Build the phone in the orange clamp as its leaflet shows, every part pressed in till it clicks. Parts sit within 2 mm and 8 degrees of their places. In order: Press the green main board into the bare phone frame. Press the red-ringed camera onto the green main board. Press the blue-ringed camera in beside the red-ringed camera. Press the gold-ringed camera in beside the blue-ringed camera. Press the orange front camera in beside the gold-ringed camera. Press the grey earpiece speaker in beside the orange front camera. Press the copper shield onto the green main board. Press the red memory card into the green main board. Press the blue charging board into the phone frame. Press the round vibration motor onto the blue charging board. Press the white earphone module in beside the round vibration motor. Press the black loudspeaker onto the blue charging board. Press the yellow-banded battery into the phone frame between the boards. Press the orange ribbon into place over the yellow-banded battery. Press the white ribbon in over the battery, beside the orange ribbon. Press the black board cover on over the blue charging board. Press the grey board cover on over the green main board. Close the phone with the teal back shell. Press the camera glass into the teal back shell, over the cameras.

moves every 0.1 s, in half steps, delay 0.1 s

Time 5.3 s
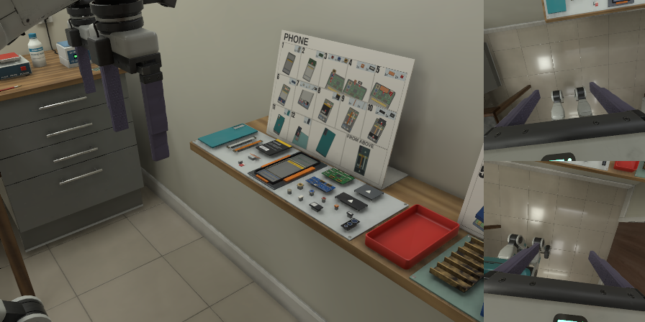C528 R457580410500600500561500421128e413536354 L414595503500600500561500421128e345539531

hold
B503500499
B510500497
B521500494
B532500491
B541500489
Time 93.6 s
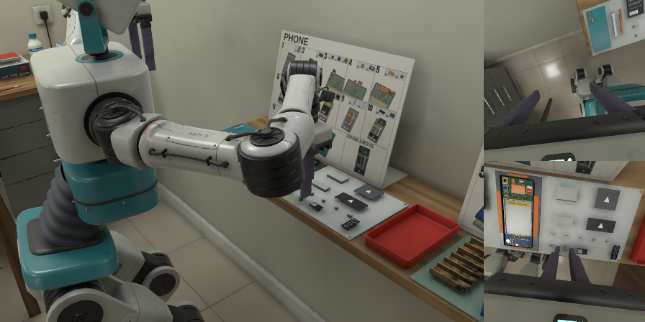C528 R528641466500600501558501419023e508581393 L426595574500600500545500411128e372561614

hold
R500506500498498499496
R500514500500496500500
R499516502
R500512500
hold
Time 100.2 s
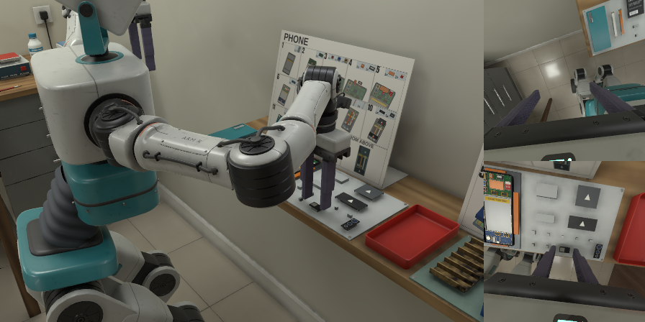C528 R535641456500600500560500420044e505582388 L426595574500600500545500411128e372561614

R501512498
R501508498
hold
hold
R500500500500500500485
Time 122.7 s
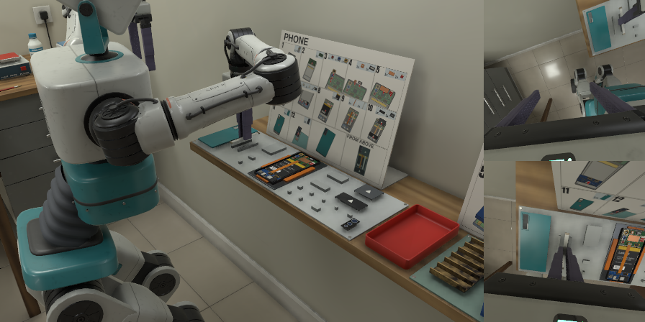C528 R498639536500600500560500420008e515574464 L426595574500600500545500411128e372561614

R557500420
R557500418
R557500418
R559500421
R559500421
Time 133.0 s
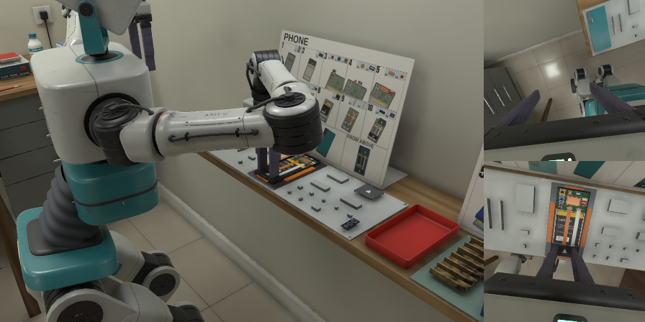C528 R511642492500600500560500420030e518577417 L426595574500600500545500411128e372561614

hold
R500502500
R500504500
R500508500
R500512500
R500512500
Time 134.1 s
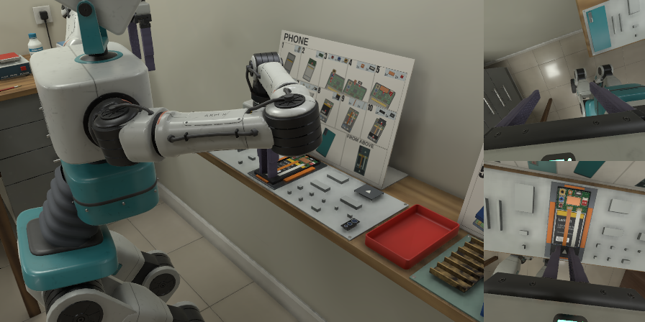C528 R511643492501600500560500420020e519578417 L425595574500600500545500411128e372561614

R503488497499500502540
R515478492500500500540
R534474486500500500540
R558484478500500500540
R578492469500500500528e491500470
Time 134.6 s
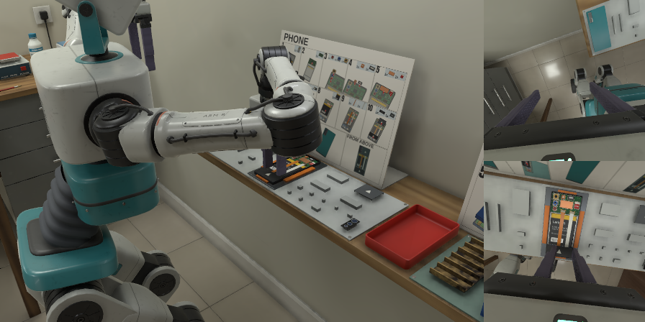C528 R516639490500600500560500420050e518577415 L426595574500600500545500411128e372561614

R586498466e492500474
R587500466
R586500466
R586500466
R586500466
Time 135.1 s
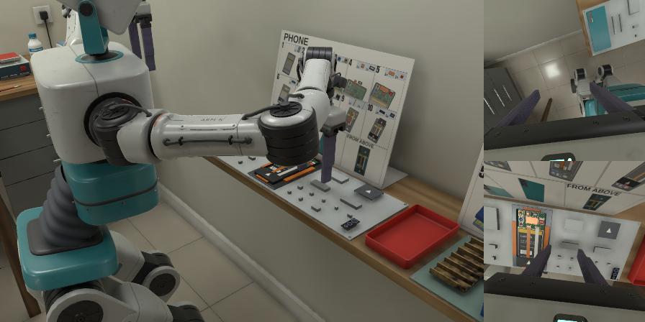C528 R540639480499600500560501420067e516578409 L426595574500600500545500411128e372561614

R586500466
R586500466
R583502467
R568502474
R546504484
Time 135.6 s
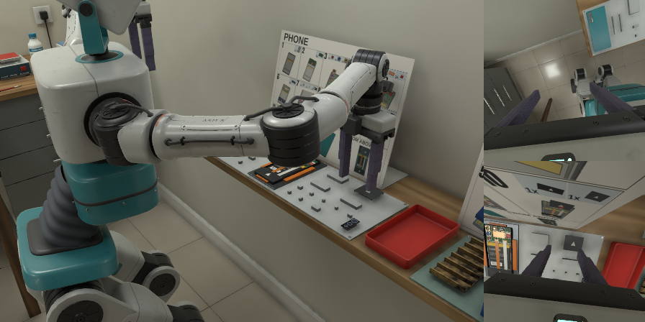C528 R562639470499600500560501420067e517579411 L426595574500600500545500411128e372561614

R525510494
R512514502
hold
hold
hold
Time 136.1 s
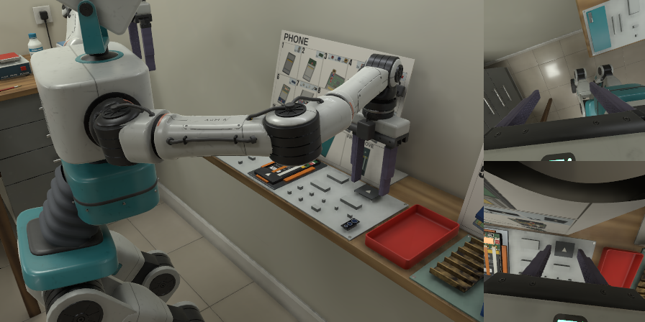C528 R567641469499600500560500420067e518580413 L426595574500600500545500411128e372561614

hold
R500510500500500500496
R500518500
R500518500
R500512500
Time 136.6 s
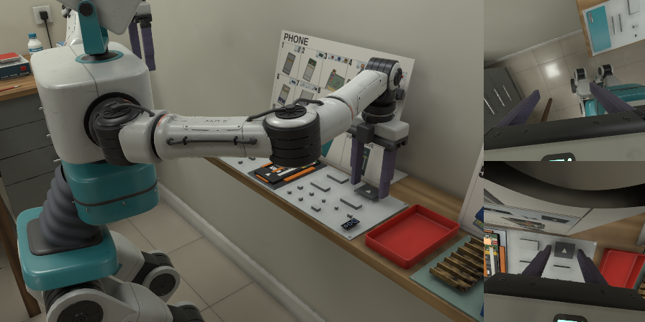C528 R567643469500600500560500420063e518581413 L426595574500600500545500411128e372561614

R500508500
hold
hold
R500498500500500500485
hold
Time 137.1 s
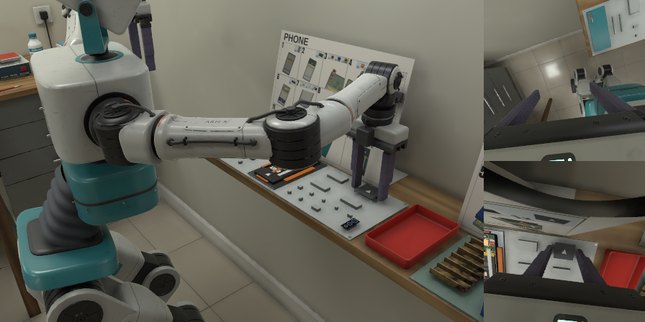C528 R567645469500600500560500420063e518582413 L426595574500600500545500411128e372561614

hold
hold
R500486500
R497474503
R489472515
R478480528e499482508
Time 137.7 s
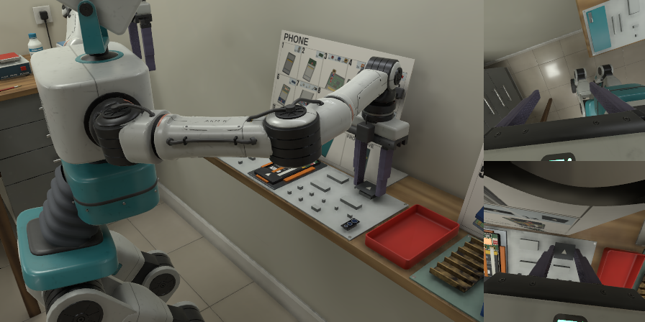C528 R567642470500600500560500420050e518581413 L426595574500600500545500411128e372561614

R461488548
R447496564
R442500571500500500500
R442500571
R442500571
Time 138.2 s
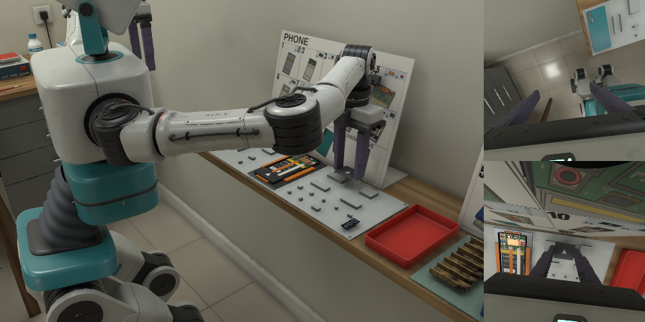C528 R556639483500600500560500420050e519578419 L426595574500600500545500411128e372561614

R444500572
R444500572
R445500568
R454506554
R468510538
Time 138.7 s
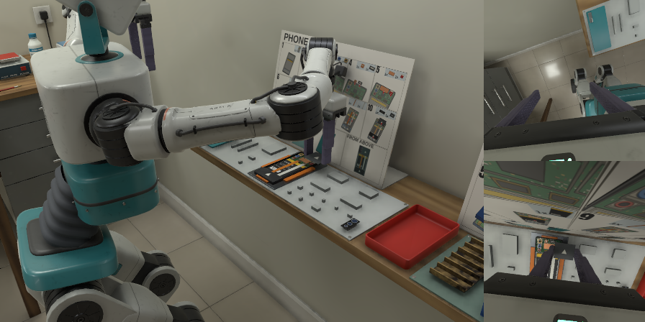C528 R541639503500600500560500420050e521577431 L426595574500600500545500411128e372561614

R485514518
R496516505
R500512500
R500508500
hold
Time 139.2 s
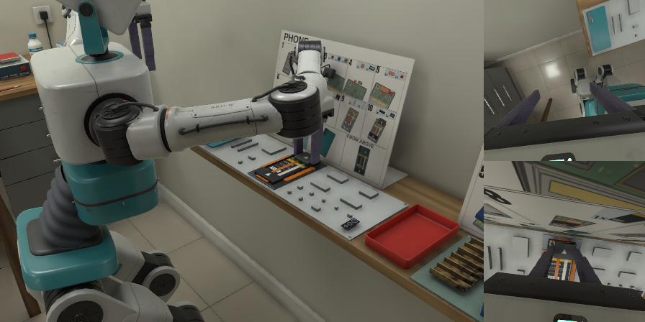C528 R536642508500600500560500420050e521579435 L426595574500600500545500411128e372561614

hold
hold
hold
R501500498
R501502498
R500504500500500500505
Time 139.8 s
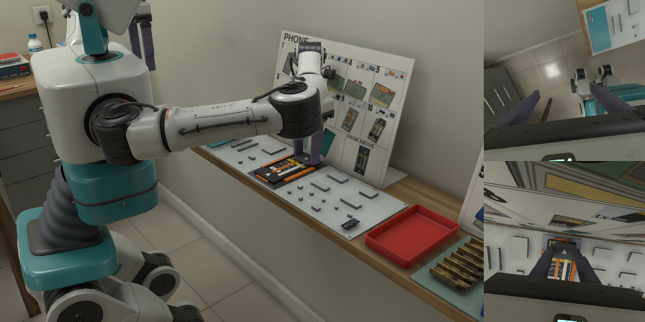C528 R537642508500600500560500420050e521579434 L426595574500600500545500411128e372561614

R500504500
hold
hold
hold
R502496501
R502492501500500500460
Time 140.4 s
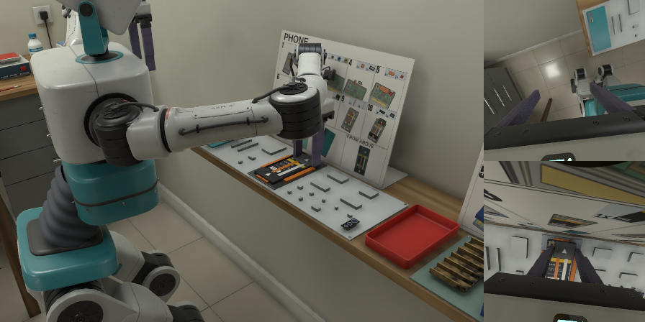C528 R537643508500600500560500420055e521579434 L426595574500600500545500411128e372561614

hold
hold
hold
hold
hold
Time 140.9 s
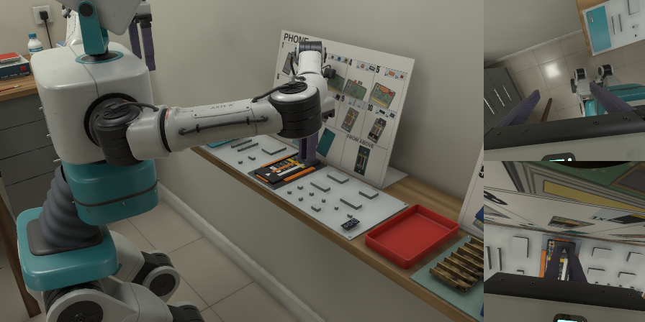C528 R537642508500600500560500420015e521579435 L426595574500600500545500411128e372561614

hold
R500504500
R500508500
R500512500
R500514500
R500518500
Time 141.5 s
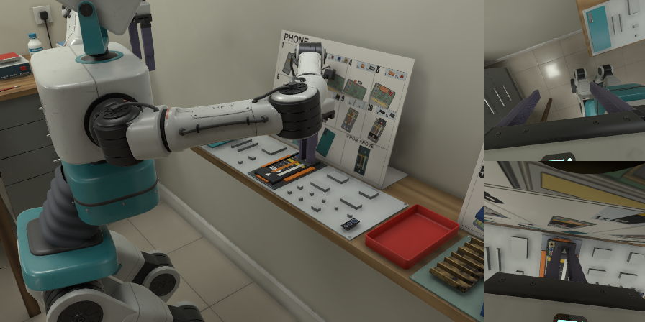C528 R537643508500600500560500420015e521579435 L426595574500600500545500411128e372561614

R500522500e500502500
hold
hold
R500504500
R497488501500500500540
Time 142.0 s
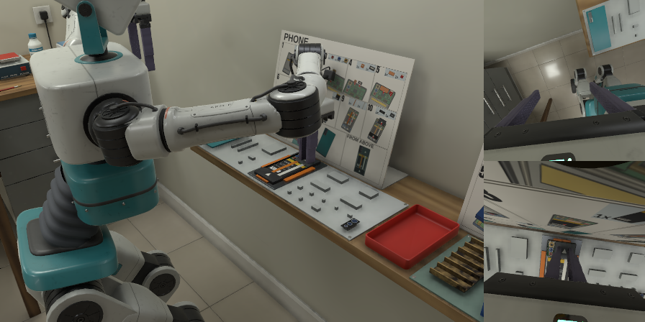C528 R537643508500600500560500420015e521578434 L425595574500600500545500411128e372561614

R483478513500500500540
R465474528500500500540
R445484549500500500540
R428492562500500500540
R418496567
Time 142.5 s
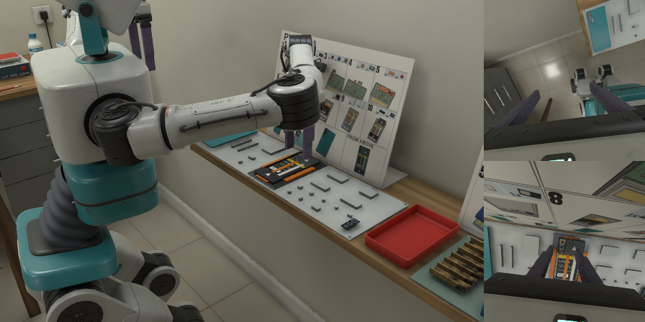C528 R532639512500600500560500420055e521576440 L426595574500600500545500411128e372561614

R417498569
R417500569
R419500570
R419500570e474492576
R419500570e469490574
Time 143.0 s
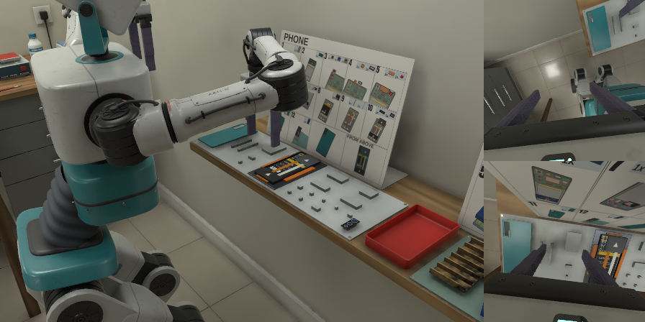C528 R507639533500600499560499420091e517575459 L426595574500600500545500411128e372561614

R417502569e464496574
R421502566e461500571
R438502553e464496557
R458504536e475502538
R480510521e487504519
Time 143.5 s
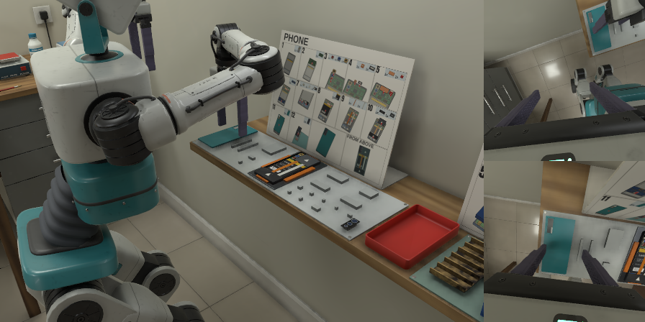C528 R487639551500600499560499420091e507573479 L426595574500600500545500411128e372561614

R497512509e499508504
R501510503e503508497
Re503504497
hold
hold
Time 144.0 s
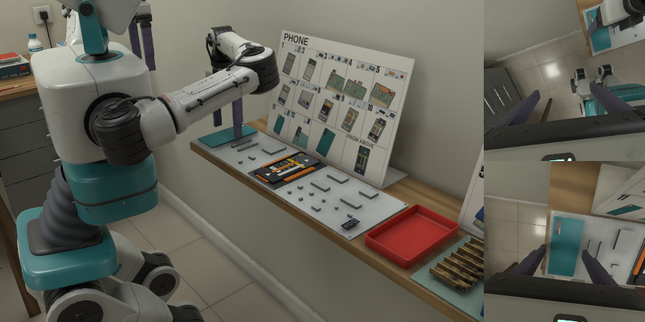C528 R484641554500600500560500420091e506575482 L426595574500600500545500411128e372561614

R503508499500500500496
R500516500
R500516500
R500512500
R500508500
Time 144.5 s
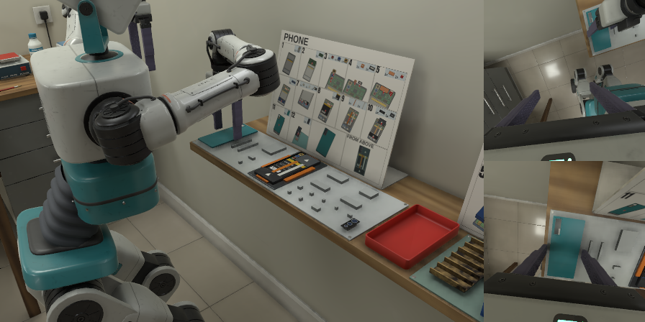C528 R484643554500600500560500420087e506576482 L426595574500600500545500411128e372561614

hold
hold
R500500500500500500478
hold
hold
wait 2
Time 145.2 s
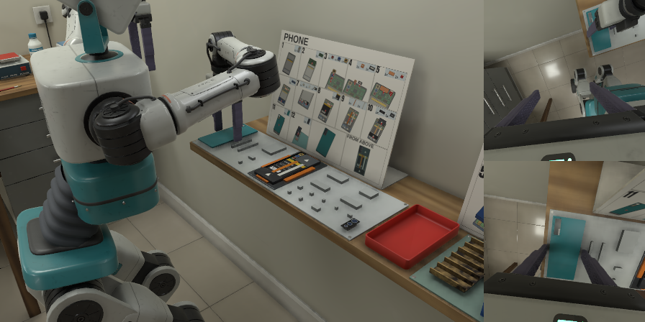C528 R485644554500600500560500420079e506576482 L426595574500600500545500411128e372561614

hold
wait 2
R500486500
R501474496
R512472483
R526480467
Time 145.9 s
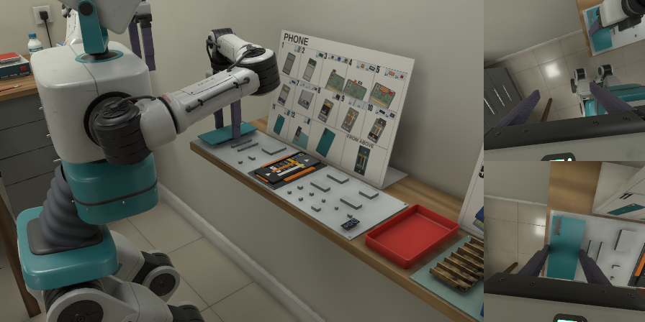C528 R485642553500600500560500420075e506575481 L426595574500600500545500411128e372561614

R544488445
R556494428
R560498421
R561500419
R561502419
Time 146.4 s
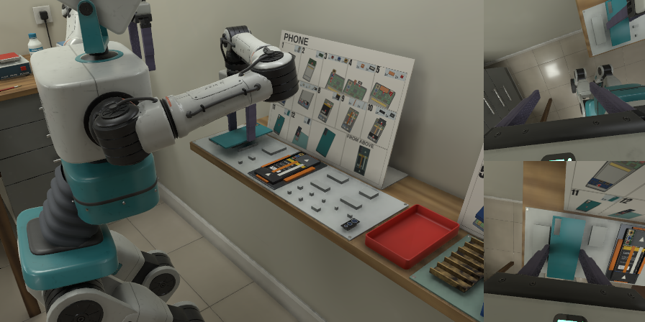C528 R497638538500600501560501420075e515574465 L426595574500600500545500411128e372561614

R561500419
R561500419e514496414
R561500419
R561500419
R560502423
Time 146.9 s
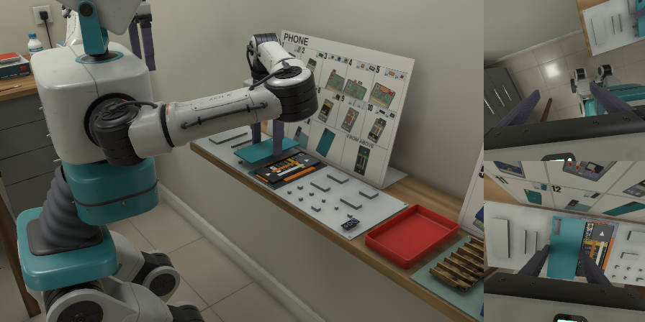C528 R513639516500600501560501420075e520574440 L426595574500600500545500411128e372561614

R548506440
R531510458
R516512478
R504514493
R500512500
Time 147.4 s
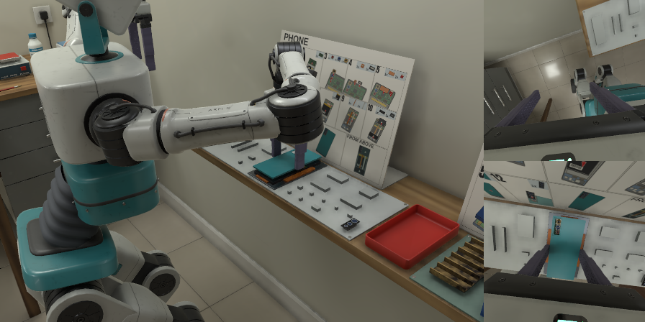C528 R524641501500600500560500420075e520577426 L426595574500600500545500411128e372561614

R499508502
hold
hold
hold
R500502500
R500506500
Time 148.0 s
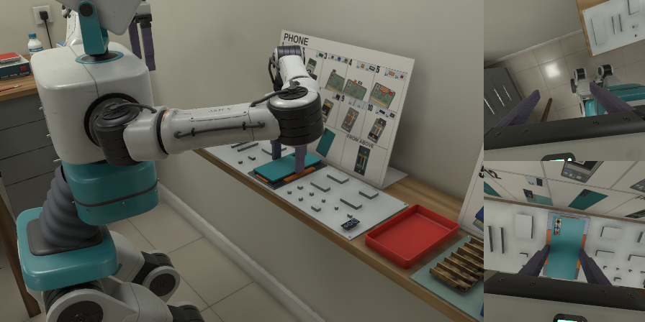C528 R524642501500600500560500420075e520578426 L426595574500600500545500411128e372561614

R500510500
R500510500
R500514500
R500520500
R501526498
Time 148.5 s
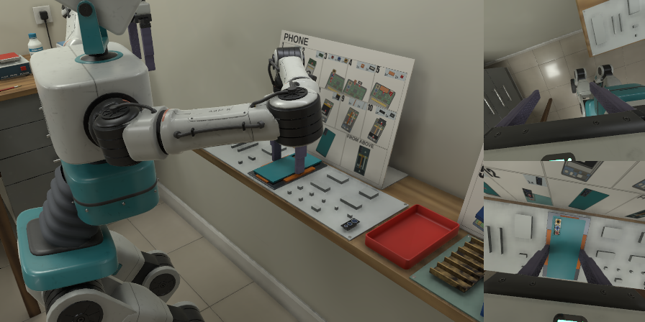C528 R524643501500600500560500420075e520578426 L425595574500600500545500411128e372561614

R501530498
hold
hold
R500514500
R500504500499500502510
R500500500499500502509
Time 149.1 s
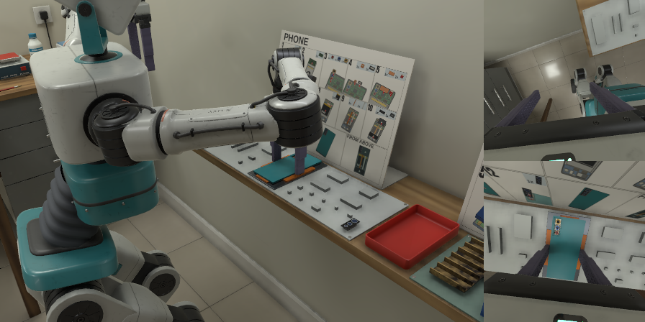C528 R524644501501600500560500420075e520579426 L425595574500600500545500411128e372561614

hold
hold
hold
hold
R500498500
R500490500
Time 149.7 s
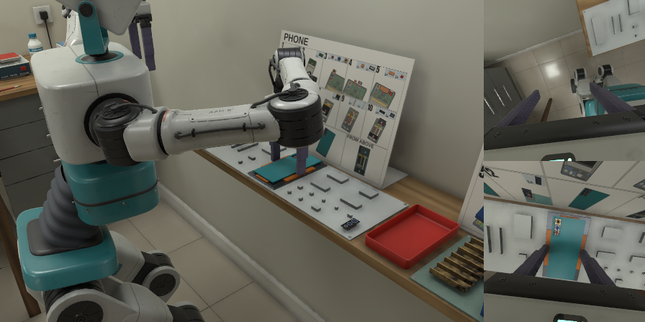C528 R524644501500600500560500420084e520579426 L426595574500600500545500411128e372561614

R501480496500500500460
R508478482500500500460
R517482462500500500470
R529488434
R538494414e481500424
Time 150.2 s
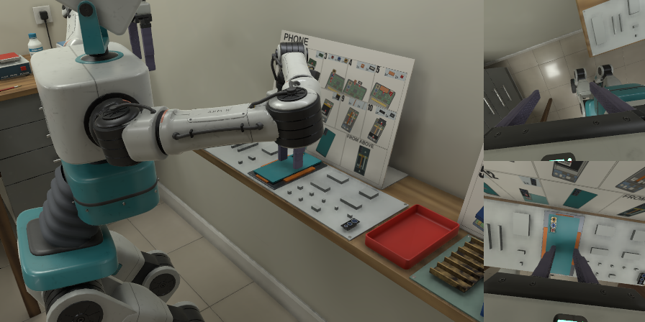C528 R526639497500600500560500420044e520578422 L426595574500600500545500411128e372561614

R540498406e475502418
R541500404e471508418
R541502404
R541500404
R541500404
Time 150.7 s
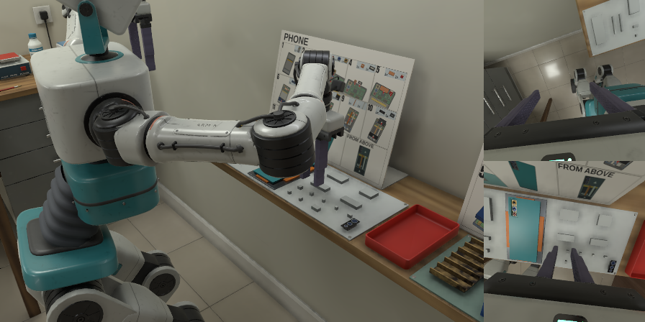C528 R536639472500600501560501420033e512579401 L426595574500600500545500411128e372561614

R543500405
R541502404498498499500
R540502408
R531502426
R521504450
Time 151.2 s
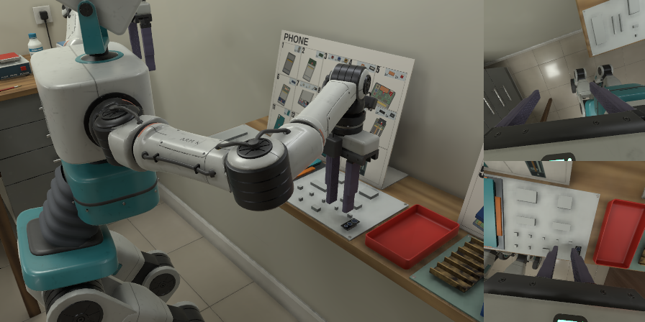C528 R547639446500600500561500421033e503583386 L426595574500600500545500411128e372561614

R512508477
R508512494
R504510501
R501504503
hold
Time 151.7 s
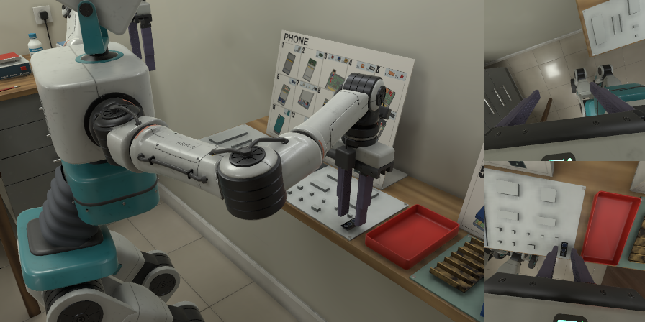C528 R551641439500600500561500421033e501584384 L426595574500600500545500411128e372561614

hold
R499508502500502500496
R499516502
R498518499
R498512499
